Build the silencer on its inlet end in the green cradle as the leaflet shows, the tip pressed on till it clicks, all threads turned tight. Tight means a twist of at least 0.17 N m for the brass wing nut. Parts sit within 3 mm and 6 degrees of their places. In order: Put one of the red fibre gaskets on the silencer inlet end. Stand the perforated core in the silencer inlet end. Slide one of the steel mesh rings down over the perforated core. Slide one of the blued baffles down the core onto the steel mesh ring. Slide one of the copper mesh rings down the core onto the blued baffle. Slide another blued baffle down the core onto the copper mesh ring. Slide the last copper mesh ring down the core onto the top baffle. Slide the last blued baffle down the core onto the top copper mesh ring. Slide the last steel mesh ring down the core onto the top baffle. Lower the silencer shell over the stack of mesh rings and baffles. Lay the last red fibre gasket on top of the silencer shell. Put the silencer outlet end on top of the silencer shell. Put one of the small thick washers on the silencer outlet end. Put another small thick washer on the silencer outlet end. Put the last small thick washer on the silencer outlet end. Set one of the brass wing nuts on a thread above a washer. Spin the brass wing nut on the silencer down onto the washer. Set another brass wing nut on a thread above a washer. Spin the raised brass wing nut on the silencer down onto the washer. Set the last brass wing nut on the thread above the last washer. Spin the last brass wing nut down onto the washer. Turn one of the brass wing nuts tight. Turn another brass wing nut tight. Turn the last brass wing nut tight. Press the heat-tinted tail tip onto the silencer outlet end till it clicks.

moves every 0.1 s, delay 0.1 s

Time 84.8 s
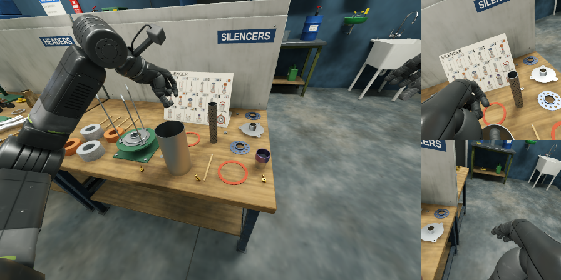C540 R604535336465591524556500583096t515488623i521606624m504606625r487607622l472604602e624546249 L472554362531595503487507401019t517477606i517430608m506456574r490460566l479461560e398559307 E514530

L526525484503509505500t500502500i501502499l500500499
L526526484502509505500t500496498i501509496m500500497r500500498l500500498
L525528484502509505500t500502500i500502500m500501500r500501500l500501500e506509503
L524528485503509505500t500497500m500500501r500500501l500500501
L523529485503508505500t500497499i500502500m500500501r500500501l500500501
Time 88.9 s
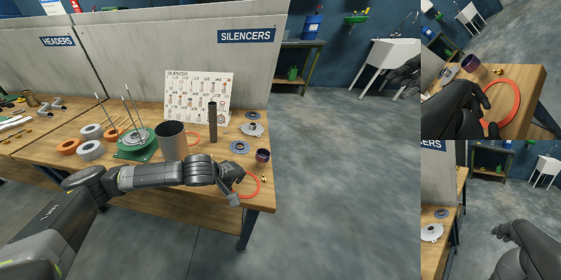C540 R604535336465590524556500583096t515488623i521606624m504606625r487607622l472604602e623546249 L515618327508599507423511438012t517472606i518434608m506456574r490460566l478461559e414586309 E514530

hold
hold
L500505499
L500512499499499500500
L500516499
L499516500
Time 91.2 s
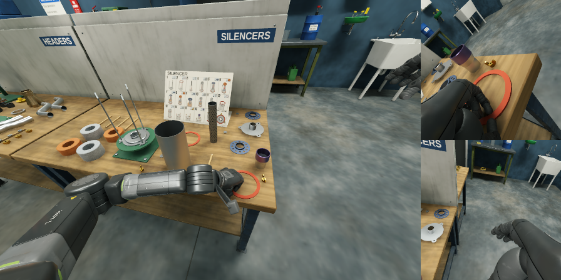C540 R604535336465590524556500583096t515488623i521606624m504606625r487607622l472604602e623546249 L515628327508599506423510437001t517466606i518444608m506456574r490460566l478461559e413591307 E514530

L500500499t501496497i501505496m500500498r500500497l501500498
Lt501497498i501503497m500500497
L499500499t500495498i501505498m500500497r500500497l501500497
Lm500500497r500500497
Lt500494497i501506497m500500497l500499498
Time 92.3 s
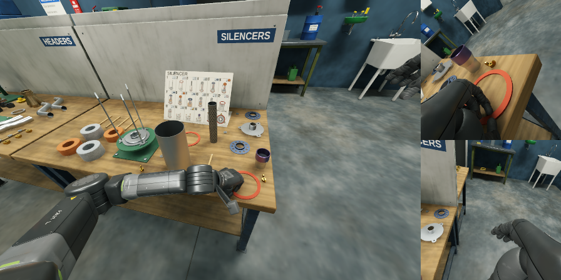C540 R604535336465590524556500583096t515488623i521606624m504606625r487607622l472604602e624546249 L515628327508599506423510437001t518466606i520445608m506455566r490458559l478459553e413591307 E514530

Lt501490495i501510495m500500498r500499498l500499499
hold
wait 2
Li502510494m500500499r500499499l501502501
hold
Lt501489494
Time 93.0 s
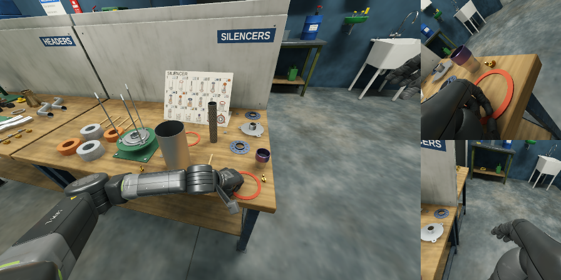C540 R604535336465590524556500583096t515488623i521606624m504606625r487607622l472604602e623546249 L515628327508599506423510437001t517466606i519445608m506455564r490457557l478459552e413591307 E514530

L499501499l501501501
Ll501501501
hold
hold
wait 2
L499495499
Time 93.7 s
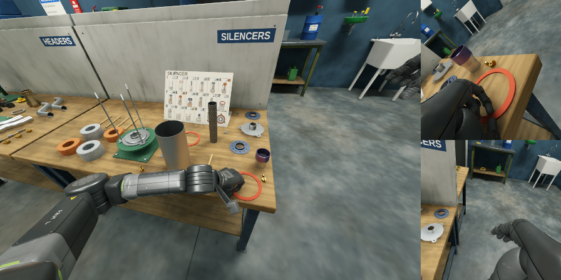C540 R604535336465590524556500583096t515488623i521606624m504606625r487607622l472604602e624546249 L515628327508599506423510437000t518465606i520445608m506455563r490457557l479461554e413591307 E514530

L499489499
L499484500
L498482501
L494476505500499500500
L490470510500497500500
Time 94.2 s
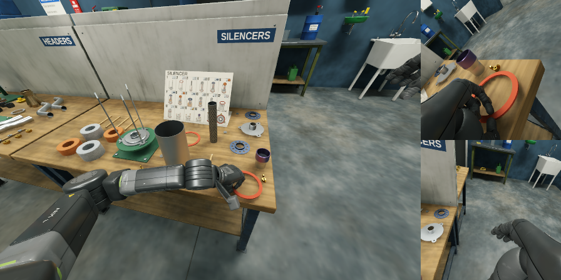C540 R604535336465590524556500583096t515488623i521606624m504606625r487607622l472604602e623546249 L514620328508599506424510436000t517465606i520445609m506455563r490457557l479461554e413588309 E514530

L484464516500495500500
L480458521500494500500e488474504
L478455523500494500500
L477453524500493500500
L477454524500493500500
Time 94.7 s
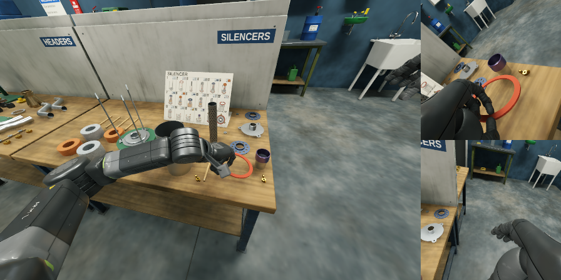C540 R604535336465590524556500583096t515488623i521606624m504606625r487607622l472604602e624546249 L506602337507599507430510430000t517464605i520444609m506455563r490457557l479461554e409578310 E514530

L477454525500493500500
L477454524500493500500
L477454524500493500500
L477454523501494500500
L477454523501494500500e497475501
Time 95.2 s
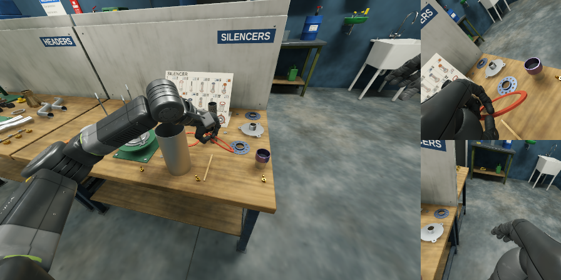C540 R604535336465590524556500583096t515488623i521606624m504606625r487607622l472604602e624546249 L494578350507599508439510421000t517460602i520444611m506455563r490457557l479461554e406566311 E514530

L477454523500493500500
L477454523500493500500
L477454524500493500500
L475456524501492500500
L471459522501491500500
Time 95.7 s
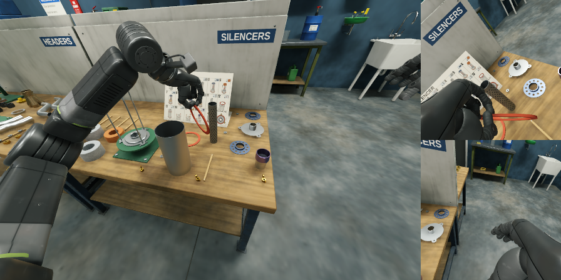C540 R604535336465590524556500583096t515488623i521606624m504606625r487607622l472604602e624546249 L481553365506599509450510414000t518455599i520446610m506455563r490457557l479461554e407551312 E514530

L465462521501491500500
L459468520500490501500
L453475519500489501500
L450483516500488500500e485490490
L447490513501488500500
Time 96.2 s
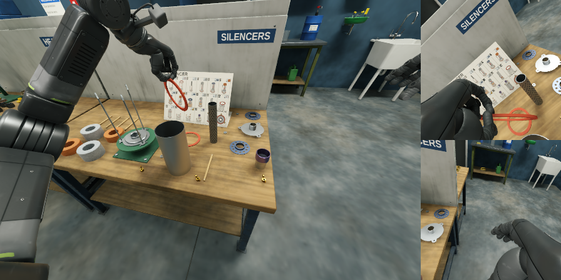C540 R604535336465590524556500583096t515488623i521606624m504606625r487607622l472604602e624546249 L460538375504600509467510406000t518455599i520446610m506455563r490457557l479461554e404543310 E514530

L445498509501488500500
L444503507500488500500
L445509504500488500500
L446512503500489501500
L446513503500489501500
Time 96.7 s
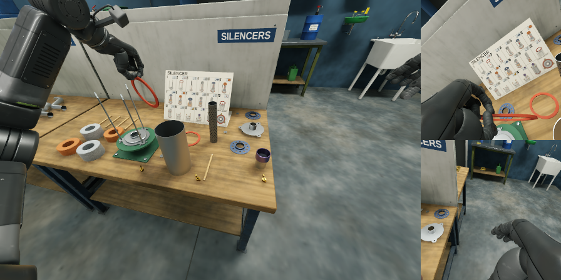C540 R604534335465590524556500583096t515488623i521606624m504606625r487607622l472604602e624546249 L434540379502599510486510402000t518455599i520446610m506455563r490457557l479461554e395545304 E514530

L447513503500489501500
L451512502501490500500e481505483
L458510501501491500500
L467507500500493500500
L478505500500495501500
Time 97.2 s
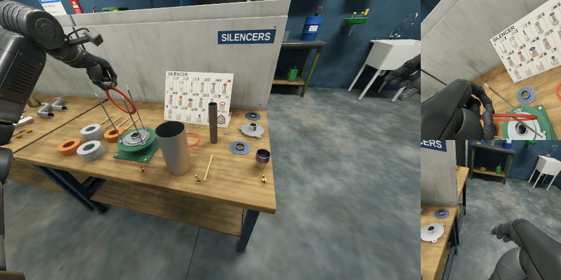C540 R604535336465591524556500583096t515488623i521606624m504606625r487607622l472604602e624546249 L409547381500599510504510401000t518455599i520446610m506455563r490457557l479461554e385549296 E514530

L489501500
L497500500500499500500
hold
hold
hold
hold
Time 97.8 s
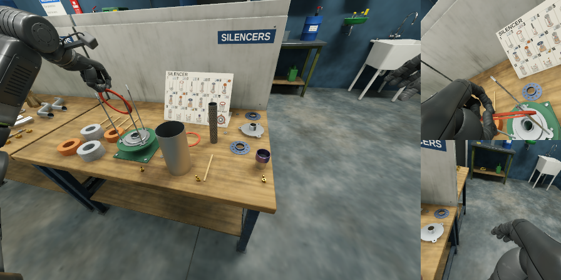C540 R604535336465591524556500583096t515488623i521606624m504606625r487607622l472604602e624546249 L405548382499599510507510401000t518455598i520446610m506455563r490457557l479461554e383550295 E514530

hold
L502498498
hold
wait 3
Le505509506
Le508512510
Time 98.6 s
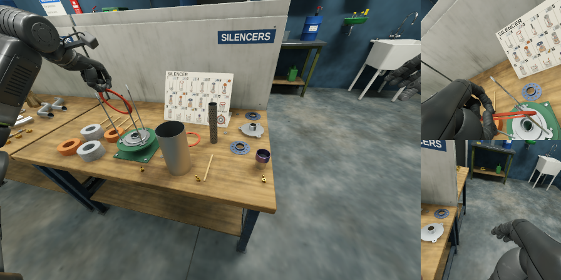C540 R604535336465591524556500583096t515488623i521606624m504606625r487607622l472604602e624546249 L405548382499599510507510401000t518455598i520446610m506455563r490457557l479461554e384551295 E514530

Le510515511
Le510513510
Le512514511
Le513513512
Le515515512
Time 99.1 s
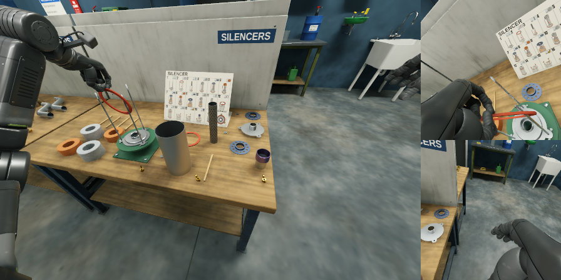C540 R604535336465591524556500583096t515488623i521606624m504606625r487607622l472604602e624546249 L405548381500599510507510401000t518455598i520446610m506455563r490457557l479461554e389558301 E514530

Le515513512
hold
hold
hold
hold
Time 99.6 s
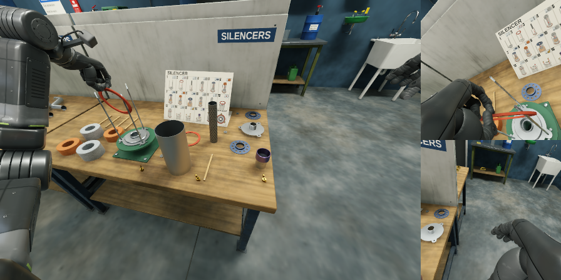C540 R604535335465591524556500583096t515488623i521606624m504606625r487607622l472604602e624546249 L405547381499599510507510401000t518455598i520446610m506455563r490457557l479461554e393561303 E514530

hold
hold
hold
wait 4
L500492499
L500485499
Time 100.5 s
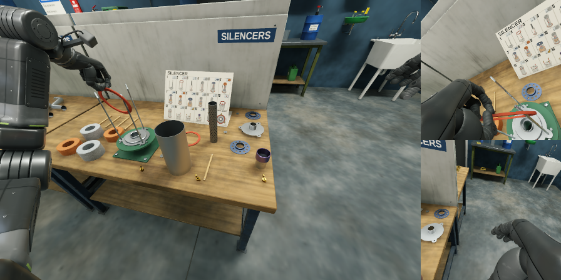C540 R604535335465591524556500583096t515488623i521606624m504606625r487607622l472604602e624546249 L405547381499599510507510401000t518455598i520446610m506455563r490457557l479461554e393561303 E514530

L501481499
L501481499
L501481499
L500481499
L501481500
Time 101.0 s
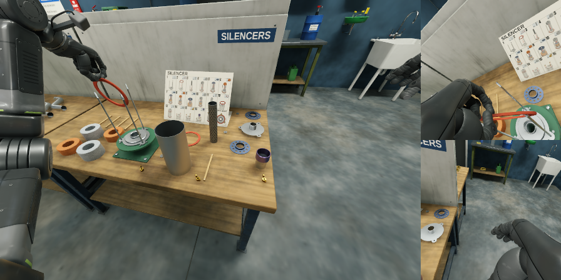C540 R604535335465591524556500583096t515488623i521606624m504606625r487607622l472604602e624546249 L405537381499599510507510401000t518455598i520446610m506455563r490457557l479461554e397553306 E514530

L501481500
L501481499
L500481499
L500481499
L501481500
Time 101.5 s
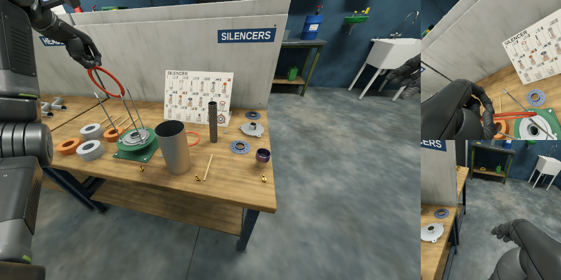C540 R604535335465591524556500583096t515488623i521606624m504606625r487607622l472604602e624546249 L405528382499599510507510401000t518455598i520446610m506455563r490457557l479461554e400545308 E514530

L501481500
L500482499
L500482499
L500484499
L500489499
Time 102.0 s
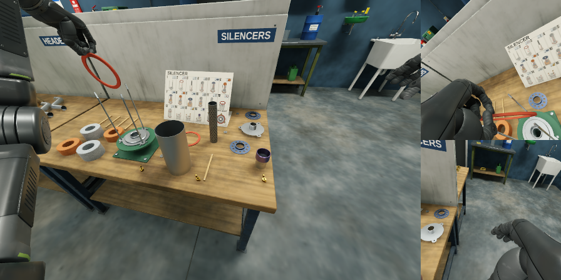C540 R604535335465591524556500583096t515488623i521606624m504606625r487607622l472604602e624546249 L405520382499599510507510401000t518455598i520446610m506455563r490457557l479461554e404538308 E514530

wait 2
L500499499
hold
L505498501500501500500
L513499504500502500500
L524499509501504500500
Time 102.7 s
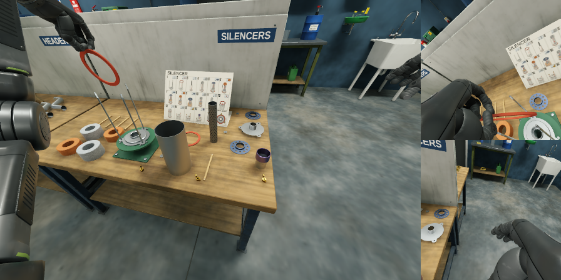C540 R604535335465591524556500583096t515488623i521606624m504606625r487607622l472604602e624546249 L406519382499599510506510401000t518455598i520446610m506455563r490457557l479461554e406535308 E514530

L534499514501505500500
L542499517500507500500
L548499518500508499500
L551502516501509499500
L552507511501509499500
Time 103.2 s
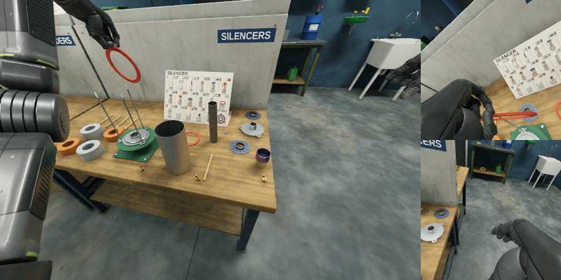C540 R604535335465591524556500583096t515488623i521606624m504606625r487607622l472604602e624546249 L424519390501599510496510401000t518455598i520446610m506455563r490457557l479461554e416533312 E514530

L551514504501509499500
L549520497501509499500
L544526489501509500500
L542530482500509499500
L539533478500508499500
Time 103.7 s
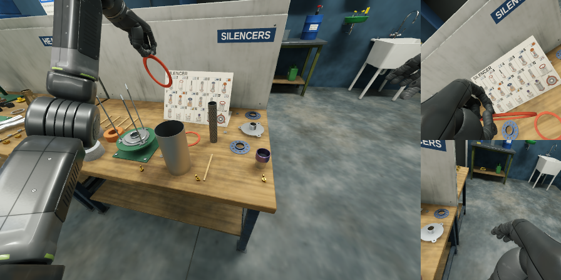C540 R604535335465591524556500583096t515488623i521606624m504606625r487607622l472604602e624546249 L452529391503599512478512403000t518455598i520446610m506455563r490457557l479461554e424546318 E514530

L537533477500508499500
L536534477500509499500e500534500
L536533476500509499500
L535533476500508499500
L536534477500508500500
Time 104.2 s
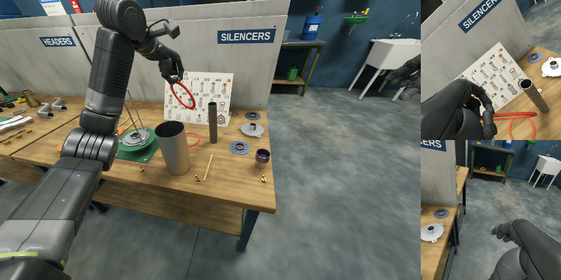C540 R604535336465590524556500583096t515488623i521606624m504606625r487607622l472604602e624546249 L472547379506599512464513408000t518455598i520446610m506455563r490457557l479461554e425566318 E514530

L536533477500508500500
L536533477499508499500
L537534476499509499500
L537534477500509499500
L536533477500508499500
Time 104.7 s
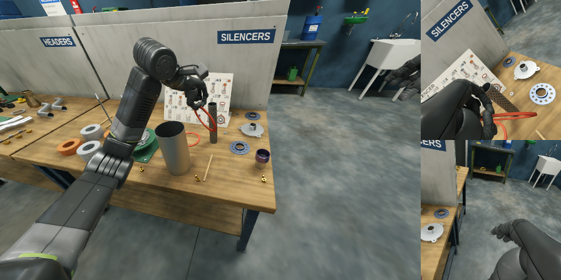C540 R604535336465590524556500583096t515488623i521606624m504606625r487607622l472604602e624546249 L490564369508599511453513413000t518455598i520446610m506455563r490457557l479461554e429578317 E514530

L536533477500508499500
L536533477500508499500
L536533477500508499500
L535532478500508499500
L531528480501507499500
